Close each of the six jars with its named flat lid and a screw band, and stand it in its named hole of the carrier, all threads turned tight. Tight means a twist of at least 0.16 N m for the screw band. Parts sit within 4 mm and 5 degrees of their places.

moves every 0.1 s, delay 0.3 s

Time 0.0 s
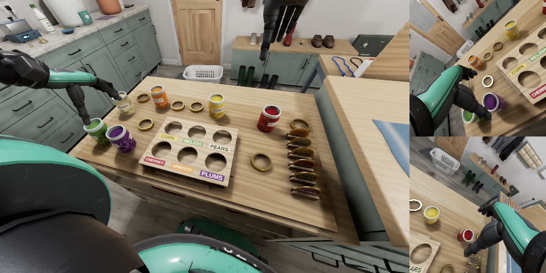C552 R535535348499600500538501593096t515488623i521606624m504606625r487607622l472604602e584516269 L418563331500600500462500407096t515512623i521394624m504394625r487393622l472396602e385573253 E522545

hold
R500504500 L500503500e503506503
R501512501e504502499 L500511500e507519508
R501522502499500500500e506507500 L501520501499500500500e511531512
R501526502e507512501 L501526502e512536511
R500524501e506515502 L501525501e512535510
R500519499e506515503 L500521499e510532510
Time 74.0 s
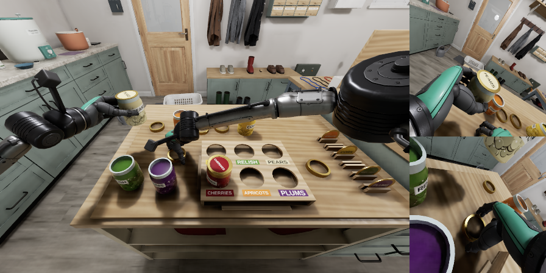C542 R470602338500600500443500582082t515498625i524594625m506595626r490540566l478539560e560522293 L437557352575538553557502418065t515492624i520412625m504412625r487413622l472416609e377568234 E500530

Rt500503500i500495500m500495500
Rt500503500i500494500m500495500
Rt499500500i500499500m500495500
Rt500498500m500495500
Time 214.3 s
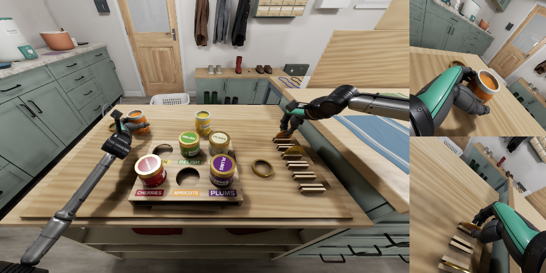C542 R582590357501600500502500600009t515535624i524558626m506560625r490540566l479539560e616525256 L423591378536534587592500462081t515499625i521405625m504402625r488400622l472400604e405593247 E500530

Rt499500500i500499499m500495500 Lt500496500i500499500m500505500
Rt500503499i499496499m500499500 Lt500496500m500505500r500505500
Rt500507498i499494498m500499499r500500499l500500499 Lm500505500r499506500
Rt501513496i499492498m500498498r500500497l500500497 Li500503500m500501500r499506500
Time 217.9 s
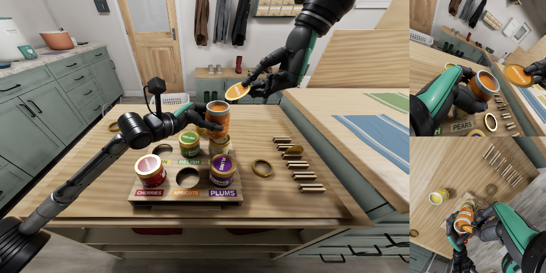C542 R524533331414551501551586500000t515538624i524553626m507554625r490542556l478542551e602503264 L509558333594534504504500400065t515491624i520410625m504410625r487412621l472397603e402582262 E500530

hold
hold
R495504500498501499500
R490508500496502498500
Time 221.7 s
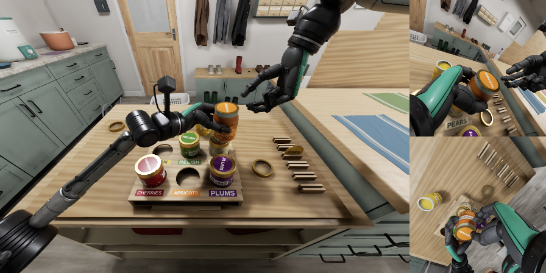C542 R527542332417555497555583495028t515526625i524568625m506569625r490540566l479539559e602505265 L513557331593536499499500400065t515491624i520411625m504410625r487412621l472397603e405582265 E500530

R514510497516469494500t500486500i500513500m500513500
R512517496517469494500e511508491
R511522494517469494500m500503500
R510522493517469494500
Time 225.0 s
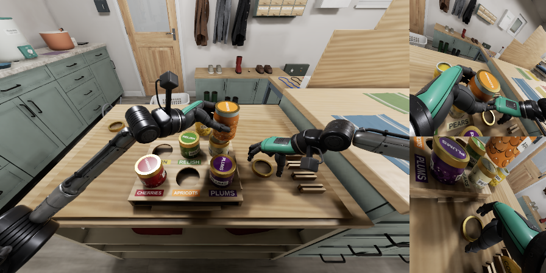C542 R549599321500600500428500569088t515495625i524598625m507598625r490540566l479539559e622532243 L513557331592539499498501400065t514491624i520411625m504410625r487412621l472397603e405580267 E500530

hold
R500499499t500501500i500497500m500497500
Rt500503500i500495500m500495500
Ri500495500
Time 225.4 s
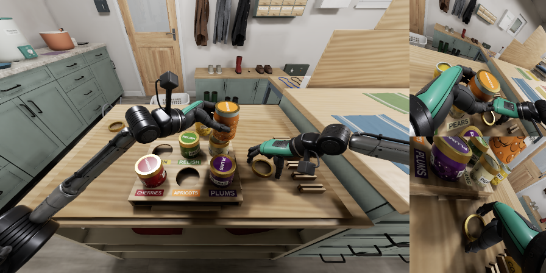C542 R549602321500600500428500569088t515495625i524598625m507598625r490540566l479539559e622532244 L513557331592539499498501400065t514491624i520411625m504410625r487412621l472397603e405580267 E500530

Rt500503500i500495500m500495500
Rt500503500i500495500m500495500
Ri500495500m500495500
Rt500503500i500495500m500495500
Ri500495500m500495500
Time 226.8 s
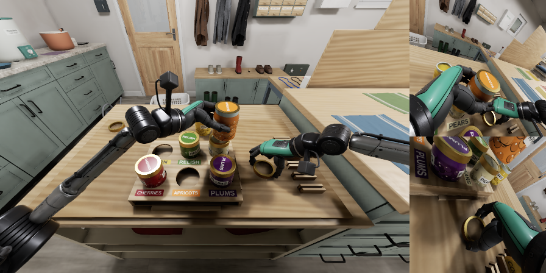C542 R549601321500600500428500569068t515502625i524584625m506585625r490540565l478539559e622532244 L513557331592539499498501400065t514491624i520411625m504410625r487412621l472397603e405580267 E500530

R499475502500498500500t501513500r500500497l500500498
R498466505500494499500t501514500i499494500l500500498
R497458513500486499500r499500497l500501498
R496452520500478498500
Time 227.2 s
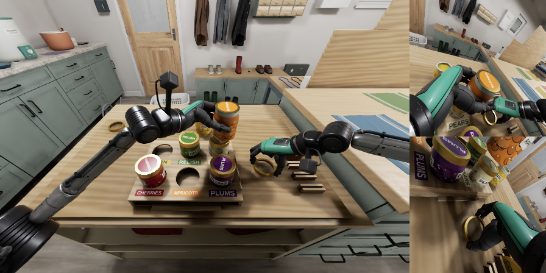C542 R549599321500600500428500569066t515503625i524583625m507584625r491540562l479540556e622532243 L513557331592539498498501400065t514491624i520411625m504410625r487412621l472397603e405580267 E500530

R493448523500472498500i499493500r500501497l500501498e485480531
R492448518499470498500e481478533
R492451506500472499500
R493458494500475499500r499501499l500501499
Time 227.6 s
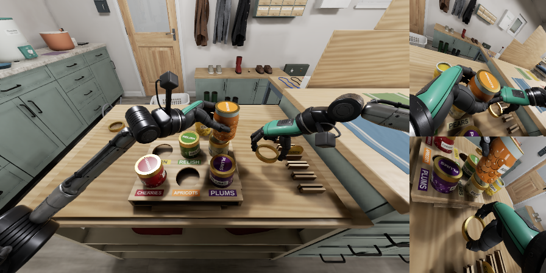C542 R549583326502600501416501555066t515503625i524583625m507584625r490540559l479541553e620528248 L513557331592539499498501400065t514491624i520411625m504410625r487412621l472397603e405580267 E500530

R494467487500480499500
R494472486500483499500
R489469486500480498500r500502499
R482462488500476498500e481483520
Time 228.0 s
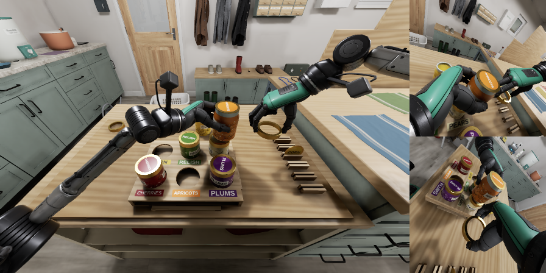C542 R546563330503600501402503518066t515503625i524583626m506584625r490541557l478541552e614521258 L513557331592539499498501400065t514491624i520411625m504410625r487412621l472397603e405580267 E500530

R472458496499472498500e469477529
R464458503499470498500
R458468508500469497500
R455480510500470498500
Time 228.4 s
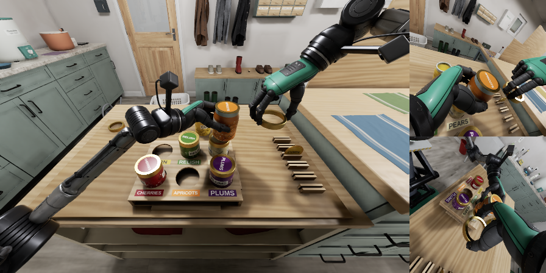C542 R541550324505600503401505488065t515503625i524582626m506584625r490543556l478542551e609517263 L513557331592539499498501400065t514491624i520411625m504410625r487412621l472397603e405580267 E500530

R458495510500473498500
R464504509500478498500e453496522
R473507506500485499500
R482505504500490499500
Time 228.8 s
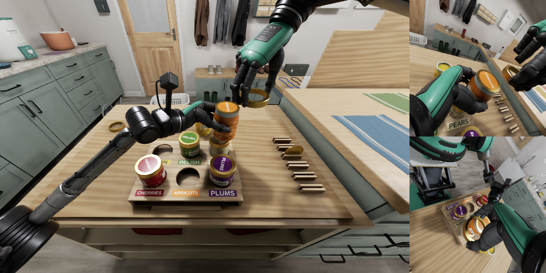C542 R525536328506600505416507447065t515503625i524582626m506584625r490543556l478542551e590509279 L513557331592539499498501400065t514491624i520411625m504410625r487412621l472397603e405580267 E500530

R492503502
R498501500501498500500
hold
hold
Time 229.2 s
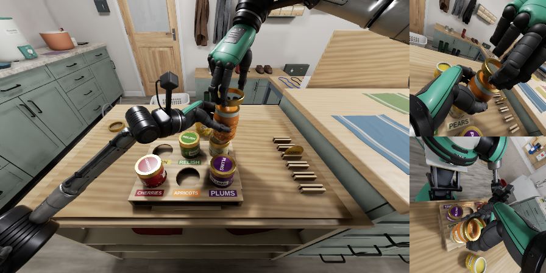C542 R514538331506600506431508428065t515503625i524582626m506584625r490543556l478542551e574509286 L513557331592539499498501400065t514491624i520411625m504410625r487412621l472397603e405580267 E500530

R502500500497501503500
R504502501494500506500
R507504502491500510500
R508504502490500511500
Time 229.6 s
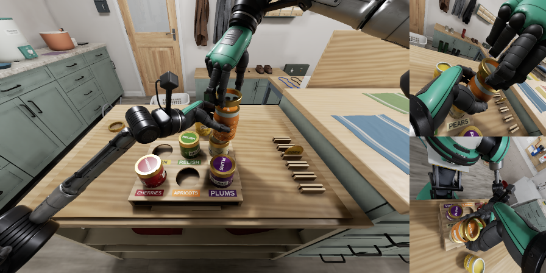C542 R513539331506600506433509427065t515503625i524582626m506584625r490543556l478542551e573509286 L513557331592539499498501400065t514491624i520411625m504410625r487412621l472397603e405580267 E500530

R507507501492500509500
R502508499495500505500
R497506498
R494503496
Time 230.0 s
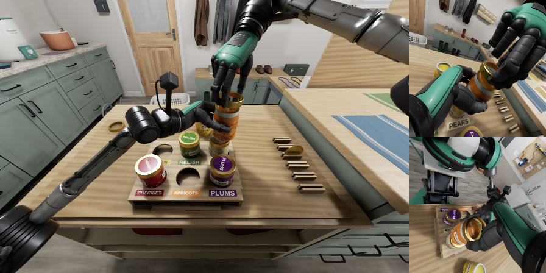C542 R515540331494600495432492427065t515503625i524582626m506584625r490543556l478542551e575514287 L513557331592539499498501400065t514491624i520411625m504410625r487412621l472397603e405580267 E500530

R494502496502500497500
R495502497503500494500
R496502497504500491500e495488498
R496502498505500490500e494488498
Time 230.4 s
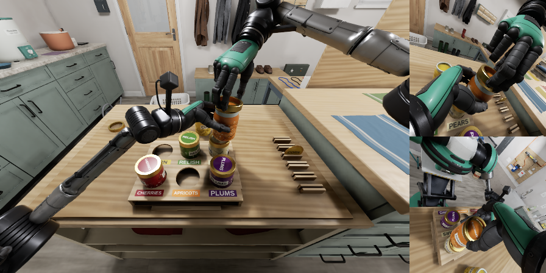C542 R514542331489599491433486427065t515503625i524582626m506584625r490543556l478542551e576517288 L513557331592539499498501400065t514491624i520411625m504410625r487412621l472397603e405580267 E500530

R498503499504500492500
R501504500502502496500
R502502500501508498500
R501500500501517500500
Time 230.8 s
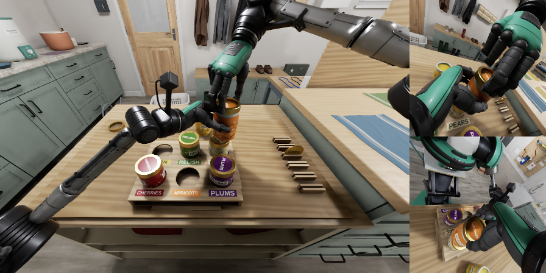C542 R513544330500600496432497427065t515503625i524582626m506584625r490543556l478542551e574513288 L513557331592539498498501400065t514491624i520411625m504410625r487412621l472397603e405580267 E500530

R500499500501530500500
R499499500501542500500e537494481
R499499500500549501500
R500499500501551501500e538488472
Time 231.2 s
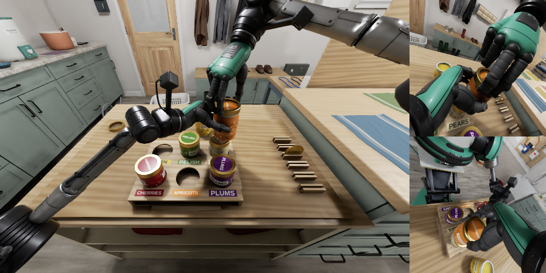C542 R513545330504600498424502435065t514503625i524582626m506584625r490543556l478542551e577513286 L513557331592539498498501400065t514491624i521411625m504410625r487412621l472397603e405580267 E500530

R500500501501552501500 L499499499500499501500
R499499502501553501500e524480471
R499498501500553501500
R499498501501553501500e504467474
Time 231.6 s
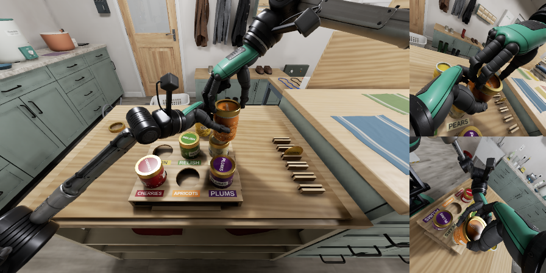C542 R512546331503600496400502494065t514503625i524583626m507584625r490543556l478542551e592510278 L513557332592539498498501400065t514491624i521411625m504410625r487412621l472397603e405581267 E500530

R499498501501552501500
R500498501501552500500 L499499499
R500499501500552500500e481477497
R500499501500553500500e477487508
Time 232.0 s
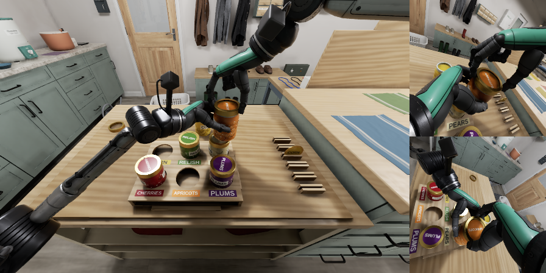C542 R512545331499600496423502564065t515503625i524583626m507584625r490543556l478542551e598500267 L513557331592540499498501400065t514491624i521411625m504410625r487412621l472397603e405580267 E500530

R500499501500553501500
R500499501501553500500
R500498500500553500500t503513501m499493500
R500498499500553500500
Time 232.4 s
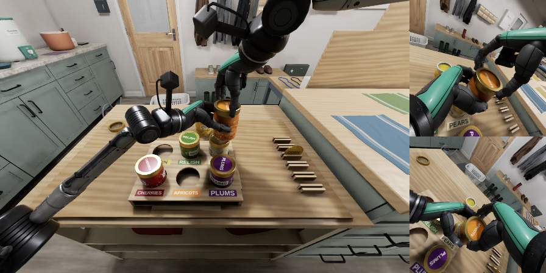C542 R512546332496600498486502599065t514503625i524583626m507584625r490543556l478542551e591490265 L513557331592540499498501400065t515491624i521411625m504410625r487412621l472397603e405580267 E500530

R501499499500553500500
R501499499500553500500e451496512
R501499499499552500500
R501499498499552501500e458507512
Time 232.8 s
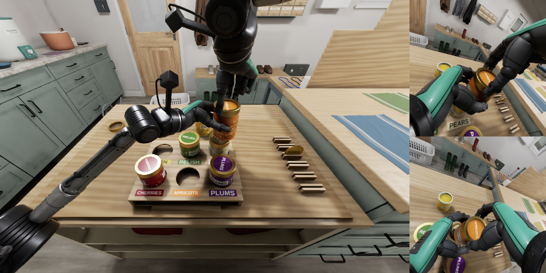C542 R513545333495600502557501582065t515504625i524583626m506585625r490543556l478542551e574483269 L513557331592540499499501400065t515491624i521411625m504410625r487412621l472397603e405580267 E500530

R501500498500551501500
R501499498500547500500
R500498498499537500500e476510508
R500499498499526501500t500512500
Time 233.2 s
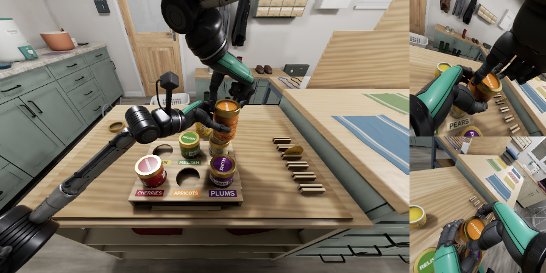C542 R514546333498600504598501522065t516504625i524583626m506585625r490543556l478542551e556484274 L513557331592540499499501400065t514491624i521411625m504410625r487412621l472397603e405580267 E500530

R499498498500514501500
hold
hold
R500499500t500509500i500495499m500494499
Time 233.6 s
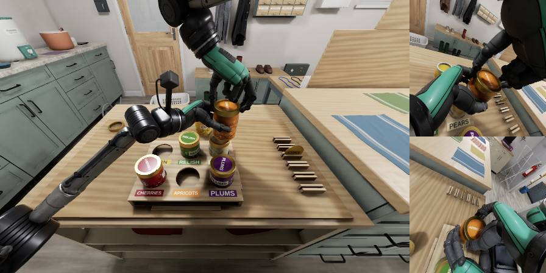C542 R514546332501600504595500468065t516504625i524583626m506585625r490543556l478542551e547488277 L513557331592540499499501400065t514491624i521411625m504410625r487412621l472397603e405580267 E500530

R500499500501501500500t500503500i500498500m500498500
Rt500499500i500501500m500501500
R499498499500499500500t500499500
R499499499499491501500t500498500i500502500m500502500
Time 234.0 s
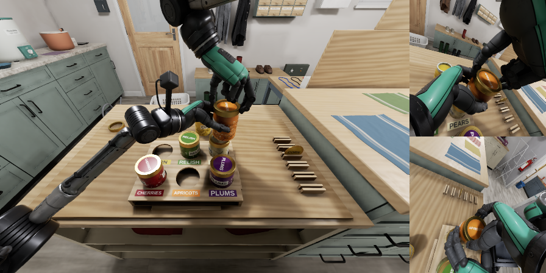C542 R514546332501600504593500464066t515504625i524583625m506585625r490543556l478542551e546489278 L512557331592540499499501400065t514491624i521411625m504410625r487412621l472397603e405580267 E500530

R499500499499480500500t500498500i500503500m500502500
R499501500499464500500t500495500i500507500m500507500r500499501l500499501e515486490
R498501499499452499500i500509500m500508500r500499502l500500503
R498501498499447498500r500498506l500499504
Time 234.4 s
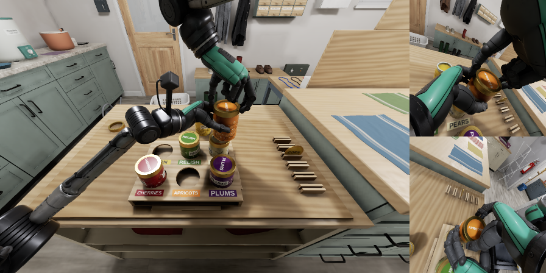C542 R514546332500600504596501471070t515502625i524586626m506587626r490543556l478542551e547489278 L513557331592540499499501400065t514491624i521411625m504410625r487412621l472397603e405580267 E500530

R499501498499445498500t500501500r500499504l501498506e544498494 Lt504468495
R499500499499445498500r500498506
R500500499499445498500r500499505l500499502
R500500499499445499500l500500502e550508488
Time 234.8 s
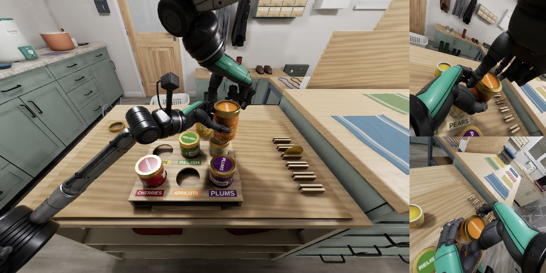C542 R513547332500600502593500538083t515497625i524595626m506595626r490542559l478541554e556483274 L513557331592540499499501400065t514491624i521411625m504410625r487412621l472397603e405580267 E500530

R500500498500445499500m501500500
R501500498500445500500r500500501
R501500499500445500500r500500501e547528491
R502500500499445500500
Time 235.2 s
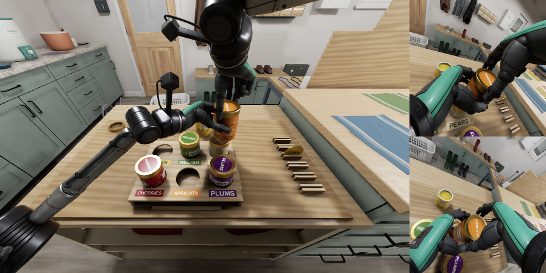C542 R513547332501600500538500593082t515499625i524595626m506595626r490540565l478540558e576485270 L513557331592540499499501400065t515491625i521411625m504410625r487412621l472397603e405580267 E500530

R501500500500445499500l501499501
R501500500500446500500
R501501500499446500500
R501501500499446500500
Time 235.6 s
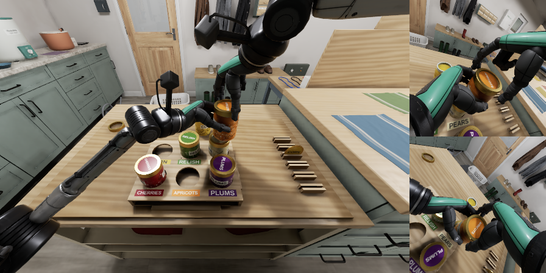C542 R513547331501600500460501592082t515499625i524595626m507595626r490540566l478540559e595496266 L513557331592540499499501400065t515491625i521411625m504410625r487412621l472397603e405580267 E500530

R501501500499445500500
R500501500499444499500
R500501500499444499500
R500501499499444500500e460510530
